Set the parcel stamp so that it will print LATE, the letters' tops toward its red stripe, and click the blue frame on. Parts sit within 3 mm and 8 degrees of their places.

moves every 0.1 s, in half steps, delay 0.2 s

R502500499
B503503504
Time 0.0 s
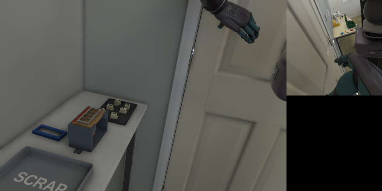C524 R585516442543559569583505444096t515488623i521606624m504606625r487607622l472604602e598423424

B509512515
B518525529
R494498494 B526536542
B531543551
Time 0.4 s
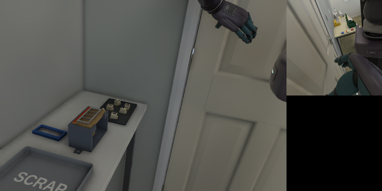C524 R580516440540559570585505447096t515488623i521606624m504606625r487607622l472604602e595424423

B533546555
B532546555
B529543551
B525536542
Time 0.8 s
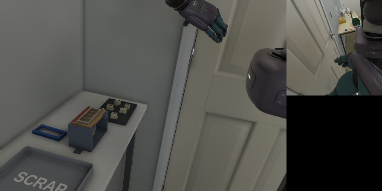C524 R546516422529559575592504461096t515488623i521606624m504606625r487607622l472604602e567423410

B518525530
B509513517
R509500508
hold
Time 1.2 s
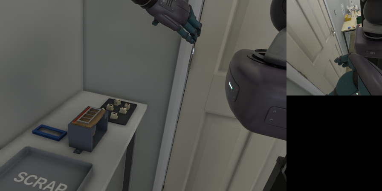C524 R524516405521559578596504472096t515488623i521606624m504606625r487607622l472604602e544423394

hold
hold
hold
hold
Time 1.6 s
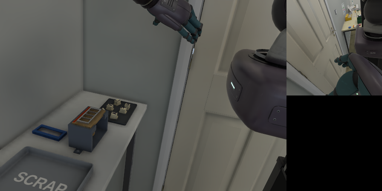C524 R525516406520559578596505472096t515488623i521606624m504606625r487607622l472604602e543423393

hold
hold
Rm500499500
Ri498500500m500485500r500492501l500499501
Ri496500500m500453485r500462496l502480507
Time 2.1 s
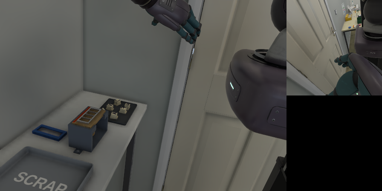C524 R525516406520559578596505472096t515488623i521606624m504606625r487607622l472604602e543423393

Ri495500500m501445465r502437471l505448498
Rm502459453r502448450l507438471
Ri498500500m502483465r502475452l505460452
Rr501496474l502487463
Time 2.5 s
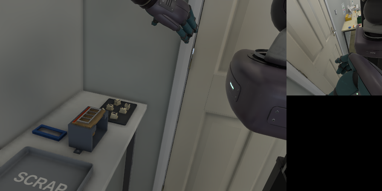C524 R525516406520559578596505472080t515488623i517606624m504560610r488565615l474579609e543423393

Rl500501483
Rl500501496
R499504504500506506500t500511501i500489501r500500498l500501498
R493512512498518515500
